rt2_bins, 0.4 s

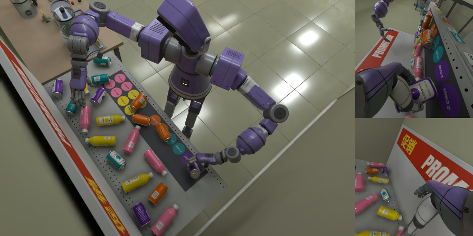R 409 -347 343, 10 4 -99, 95 29 11, 96, tips 15 -12 123, 21 106 124, 4 106 125, -13 107 122. L 435 244 81, 64 -20 -74, 1 97 -26, 51, tips 15 -12 125, 21 -77 125, 4 -78 126, -13 -78 122. Base. Camera 724 190 1214, -41 -12 -90, -42 91 7

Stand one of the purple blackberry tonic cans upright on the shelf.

0 128 128 128 128 128 128 0 128 128 128 128 128 128 128 128 128 128 128 128 124 132 126 140 89 134 160 128 128 128 128 128 128 128 128 128 128 128 128 128 128 128
